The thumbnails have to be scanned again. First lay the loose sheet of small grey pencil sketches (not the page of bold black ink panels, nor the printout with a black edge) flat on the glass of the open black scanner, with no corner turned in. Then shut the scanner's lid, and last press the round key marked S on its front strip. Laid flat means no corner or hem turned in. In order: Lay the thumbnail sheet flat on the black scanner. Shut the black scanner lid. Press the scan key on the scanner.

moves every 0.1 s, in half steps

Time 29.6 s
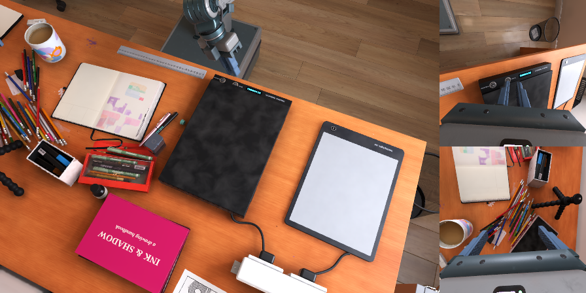C568 R341673383515595473470478407110e368660472 L504702391537589473571454447025e517689482

L491412535495544495540
L494424532495540495540
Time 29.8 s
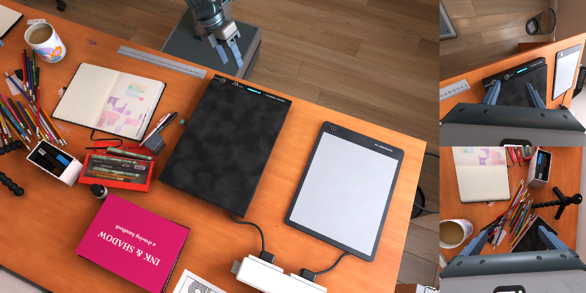C568 R341673383515595473470478407110e368660472 L503694393535588467564452439064e515689485

L495438526497532496540
L497462517498518498526
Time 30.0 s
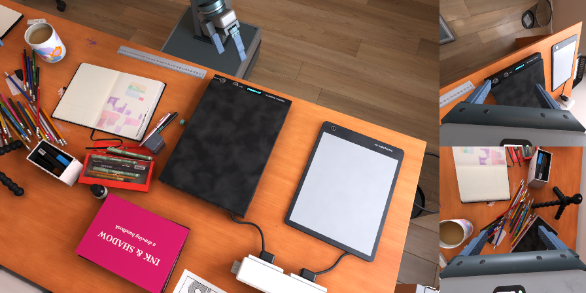C568 R341673384515595473470478407110e368660472 L502689396532587463556451434104e513689487

L500480508
hold
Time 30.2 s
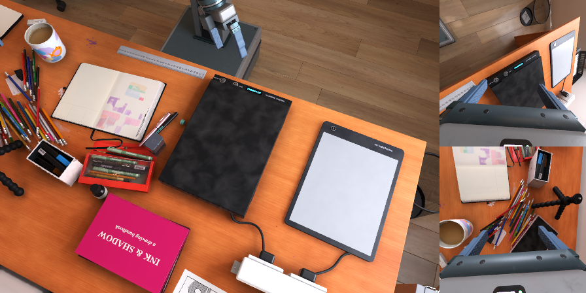C568 R341673384515595473470478407110e368660472 L502687396531587461554451432110e513689488

hold
hold
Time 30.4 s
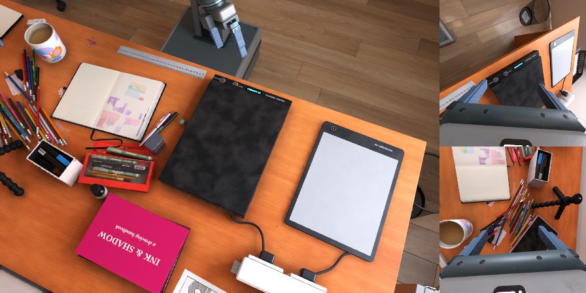C568 R341673383515595473470478407110e368660472 L502686396531587461554450432110e513689488

hold
L500498502
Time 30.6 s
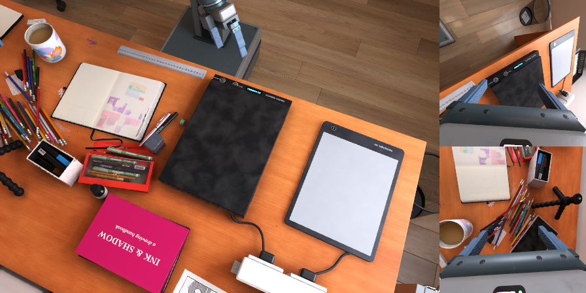C568 R341673383515595473470478407110e368660472 L502686397531587461554450432110e513689488

hold
hold
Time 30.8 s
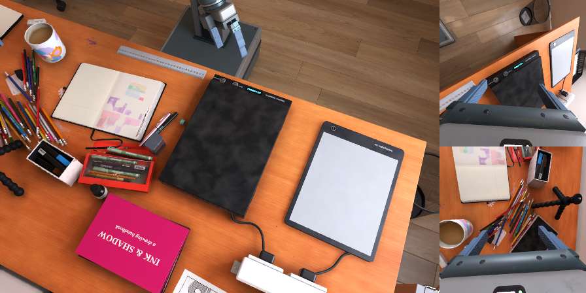C568 R341673383515595473470478407110e368660472 L502686397531587461554450432110e513689488

hold
hold
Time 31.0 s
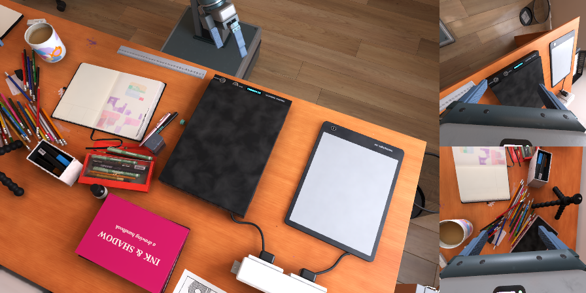C568 R341673383515595473470478407110e368660472 L502686397531587461554450432110e513689488

hold
hold
